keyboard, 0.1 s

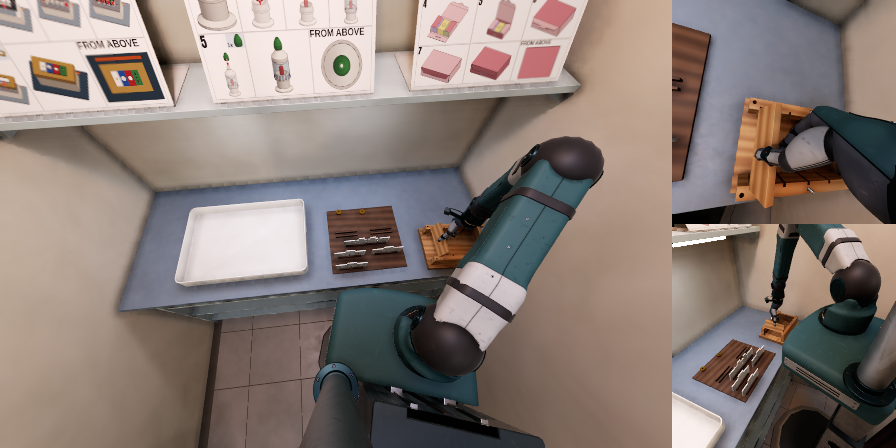R 445 849 391, -27 85 -45, 44 53 72, 0, tips 40 33 124, 20 44 116, 5 36 71. Base. Camera 964, 0 88 48, 100 0 0

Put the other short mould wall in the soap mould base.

> a1 r3
